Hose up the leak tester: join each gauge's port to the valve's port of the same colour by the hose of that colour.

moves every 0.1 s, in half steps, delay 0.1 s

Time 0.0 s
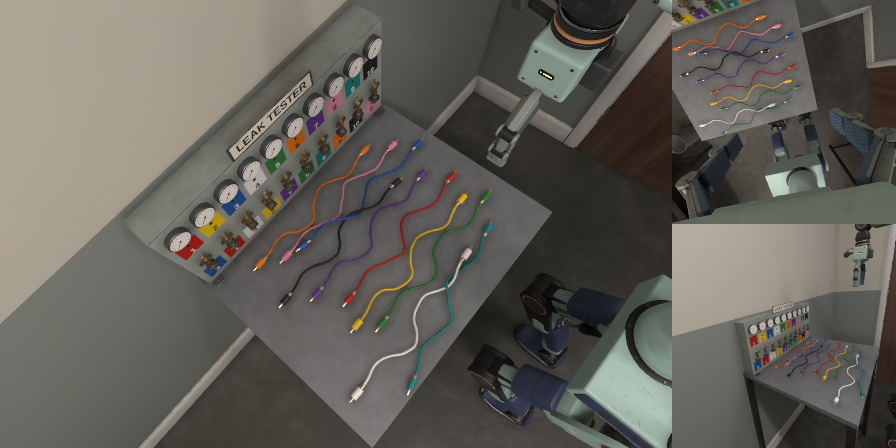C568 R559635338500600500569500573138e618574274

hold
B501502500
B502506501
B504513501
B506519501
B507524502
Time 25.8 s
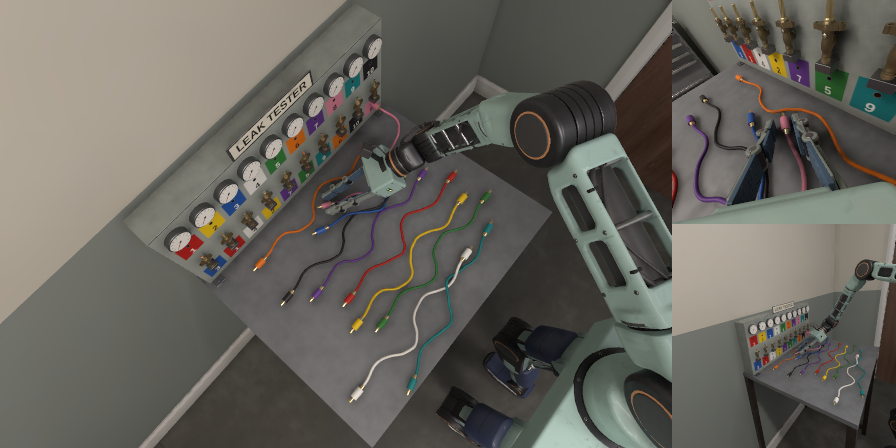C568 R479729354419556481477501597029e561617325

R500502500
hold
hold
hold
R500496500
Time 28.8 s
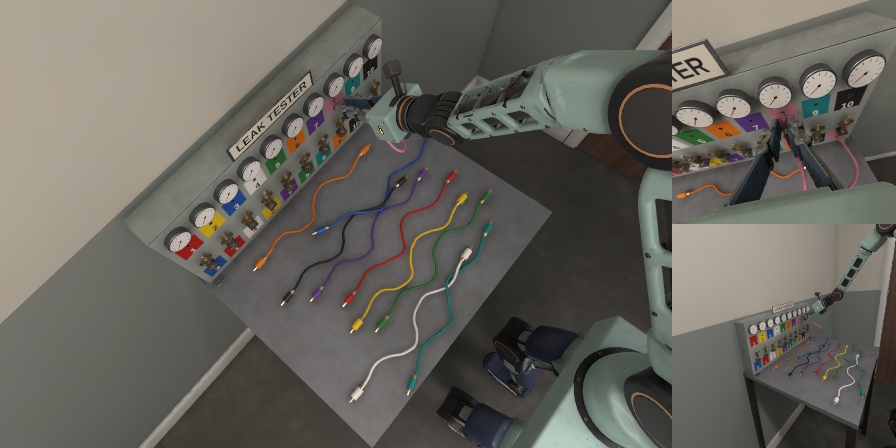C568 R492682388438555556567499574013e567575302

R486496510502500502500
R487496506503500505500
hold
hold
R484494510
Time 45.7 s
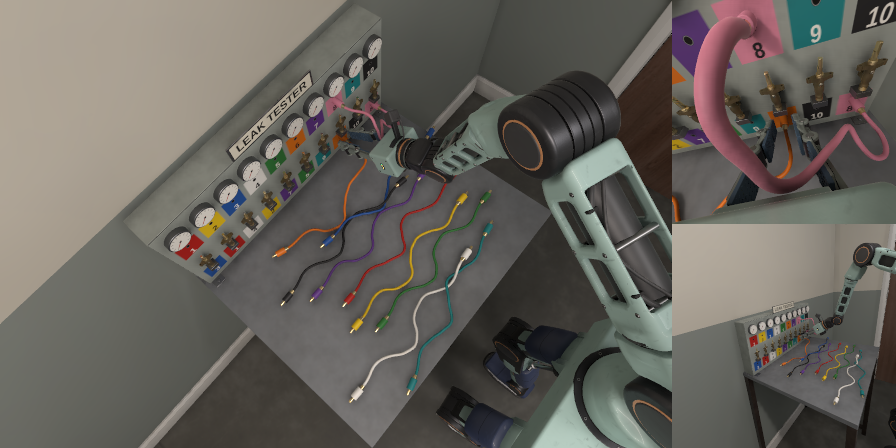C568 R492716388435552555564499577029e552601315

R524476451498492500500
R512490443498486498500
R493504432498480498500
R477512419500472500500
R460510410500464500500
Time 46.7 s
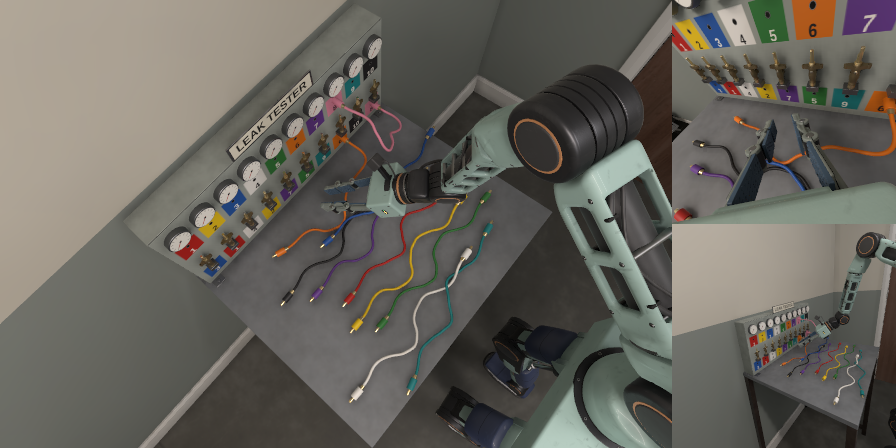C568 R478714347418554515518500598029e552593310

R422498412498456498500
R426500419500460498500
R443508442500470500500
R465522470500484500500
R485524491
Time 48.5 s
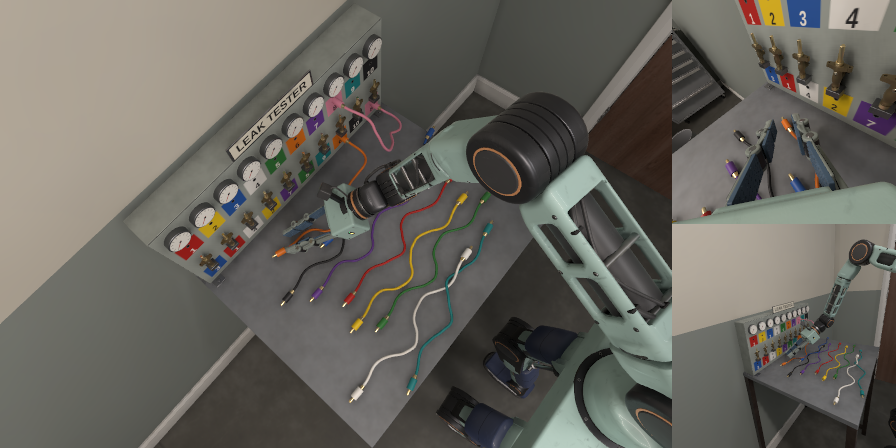C568 R458717327419556482478500598029e542600308

R468522499498456500500
R474540498498464500500
R480550497500476500500
R488542498
R494528499
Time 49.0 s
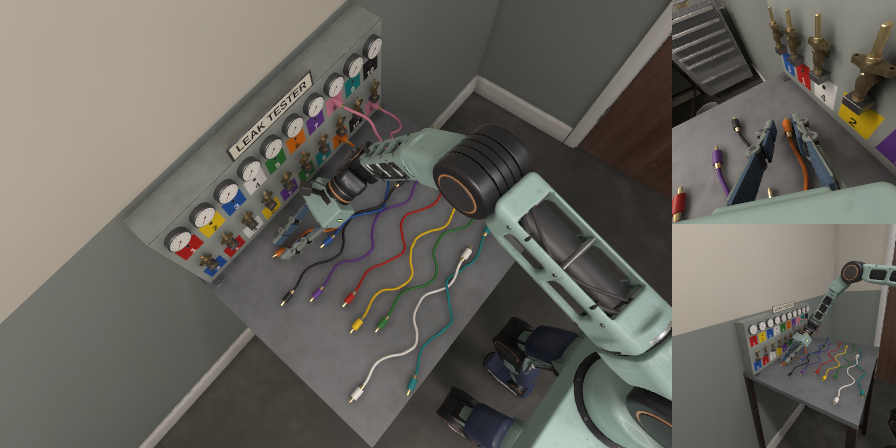C568 R451726326429556458449501586029e535618311

R500512500
hold
R500500502500500500500
hold
hold
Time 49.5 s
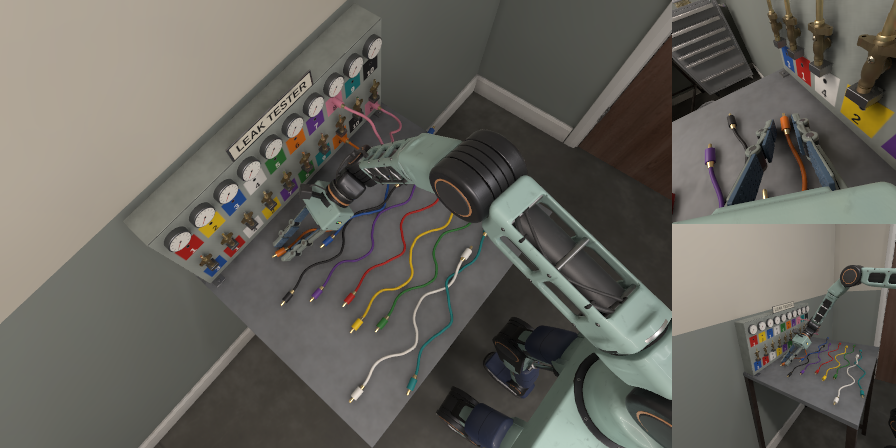C568 R451729326429556458450501586029e535622311

R500500500500500500471
hold
hold
hold
hold
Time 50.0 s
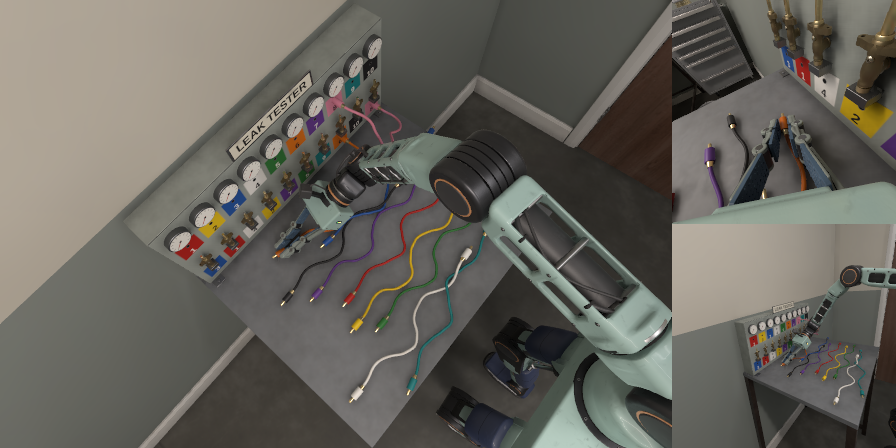C568 R451729326429556458449501586014e535622311

R500500500
R500496500
R500478500
R502456500500504500500
R511434508500518500500
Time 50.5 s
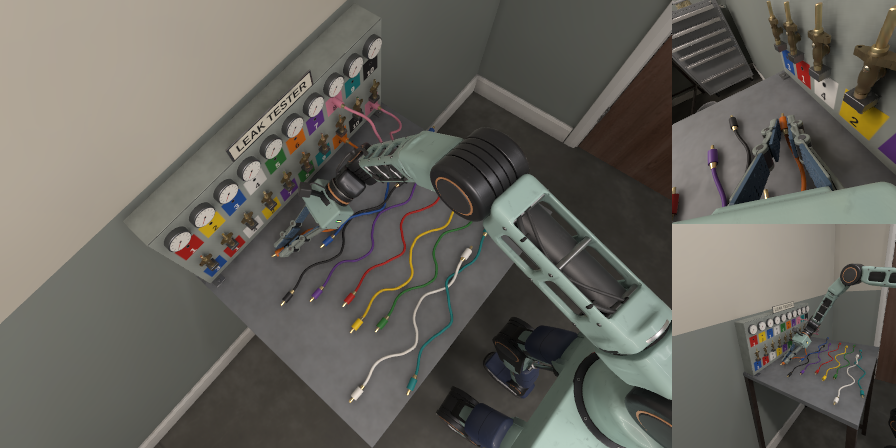C568 R451726326428556458450501587013e535620311

R524420514500532500500
R537420522500542500500
R544428530500546500500
R549434535500548500500
R551434535500550500500
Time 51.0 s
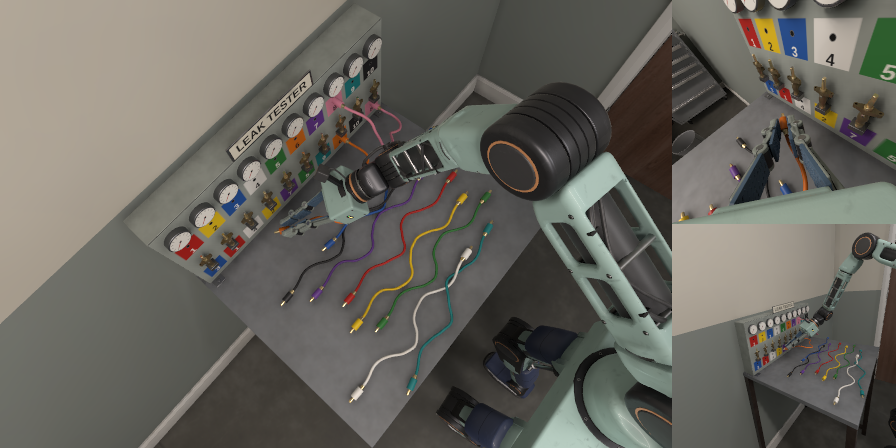C568 R459706332418555486483500599013e544595306

R553434535500550500500
R553434535500550500500
R557432538500552500500
R557432538500552500500
R557432538500552500500
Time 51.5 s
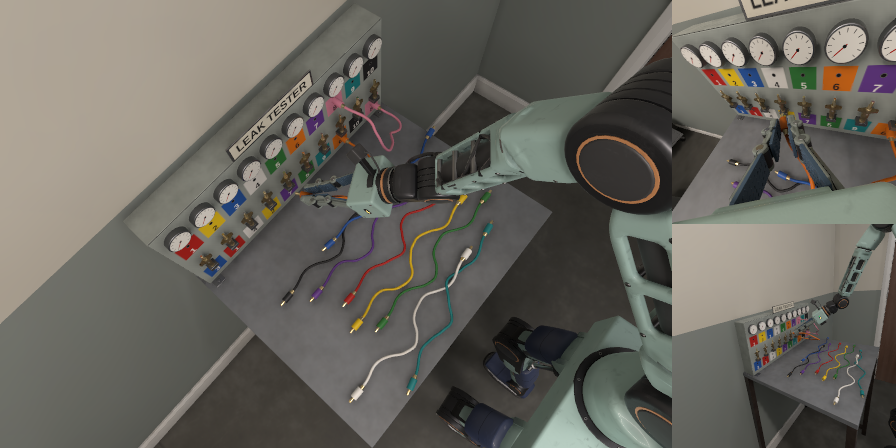C568 R474687342421555526531500595013e555573293

R552438539500550500500
R534454548500546500500
R508478558500538500500
R471512564502524500500
R447538560
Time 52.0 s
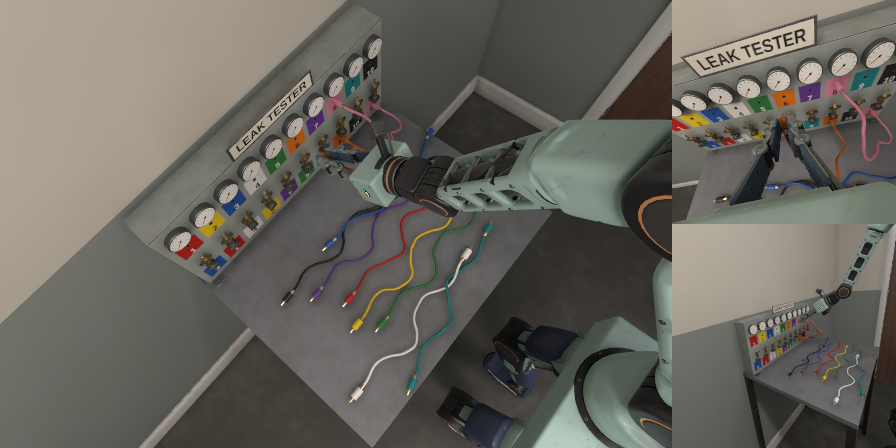C568 R483676355437555555566500576013e557563278

R449534550
R464518533
R481504515
hold
hold
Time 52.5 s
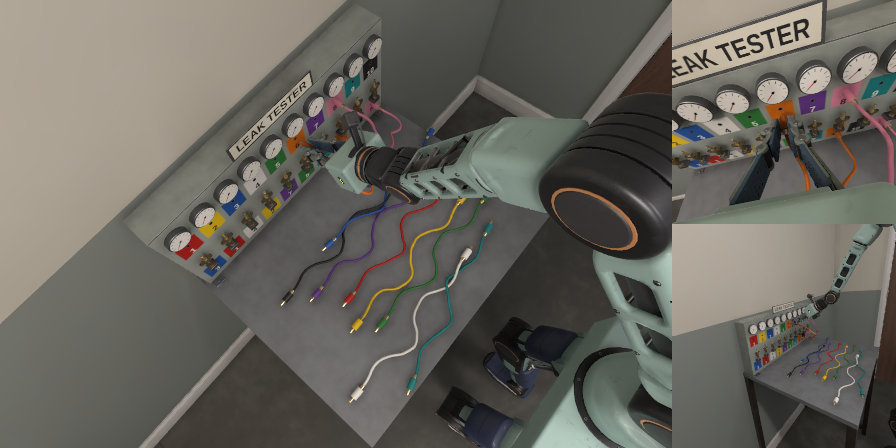C568 R473682364438555556567499574013e547571284

hold
R491498505
R487498508498500502500
R487500508
R490500511500500500500
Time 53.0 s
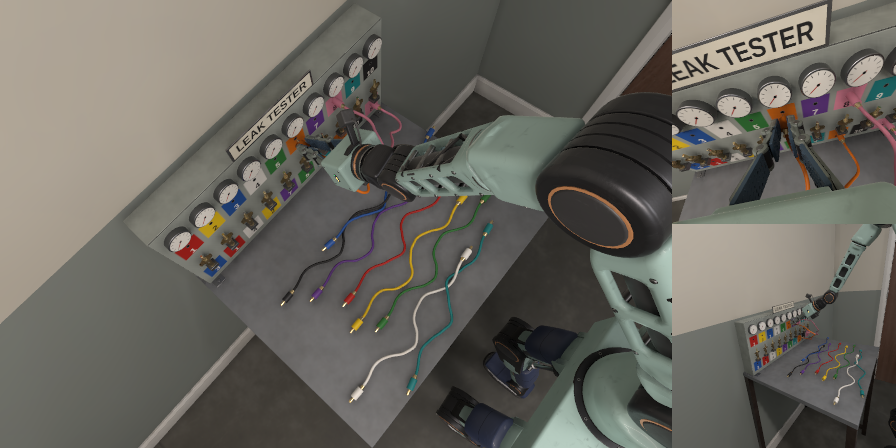C568 R472682365438555556567500574013e547572285

R488498510502500500500
R486496510504500503500
R488496510
hold
hold
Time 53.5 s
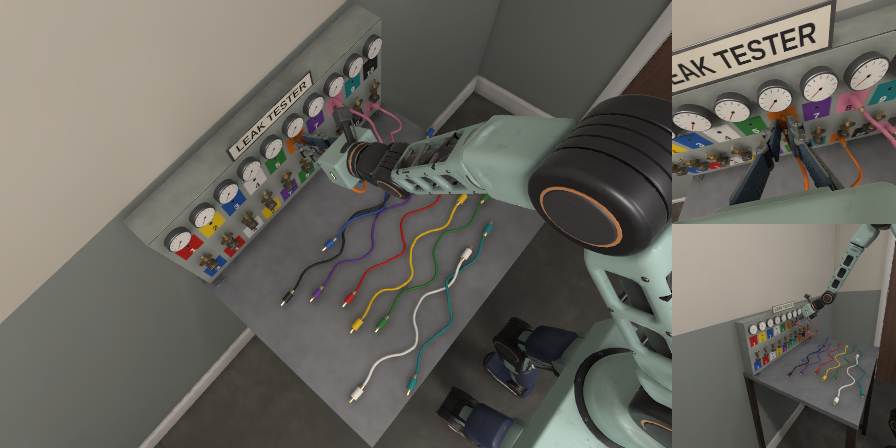C568 R470682366438554556567499574013e546573285

R486494512
R479494517503500505500
R472492522
R467490527507500507500
R465490529
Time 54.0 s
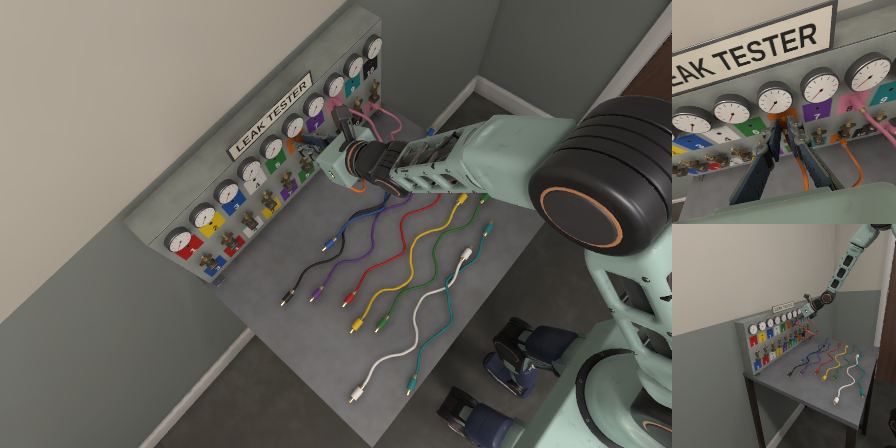C568 R469682367438555556567500574013e546574286

R467488527507500509500
R467488527
R469490525
R479492517505498505500
R490494509502498502500
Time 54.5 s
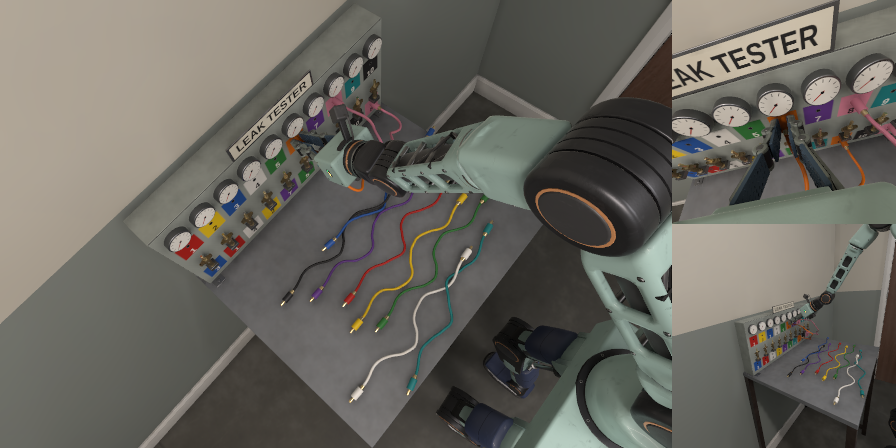C568 R469682368438554557567500574013e545575286

R498498502500498500500
R502498498500500498500
R503500496
hold
hold
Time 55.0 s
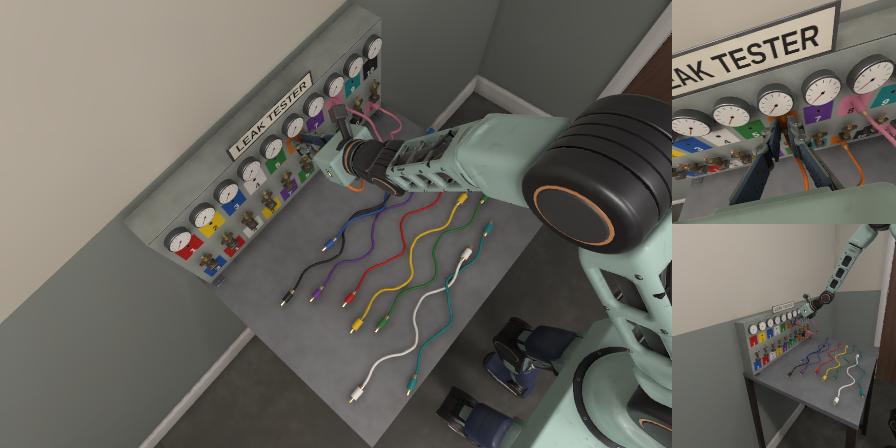C568 R468682368438555557567499574013e545574286

R500498500
hold
hold
hold
R502500498500500500516
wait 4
